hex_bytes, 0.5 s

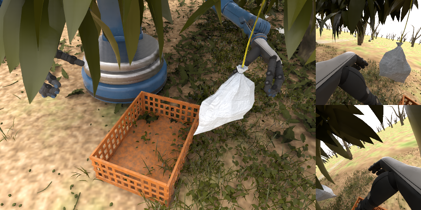R -309 399 645, 86 47 -20, -20 -5 -98, 136, tips 21 -15 175, 30 148 177, 6 149 178, -18 150 173, -40 147 146. L 349 484 706, -52 67 -53, -55 21 81, 136, tips 21 15 175, 30 -148 177, 6 -149 178, -18 -150 173, -40 -147 146. Camera 956, -1 64 76, 100 1 0

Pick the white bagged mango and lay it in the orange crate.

7FF8017FF7FF80080000080080080080080080080080080080080080080080080086D4B5A1B56F7E8872000800800800800800800800800800800800800800800800
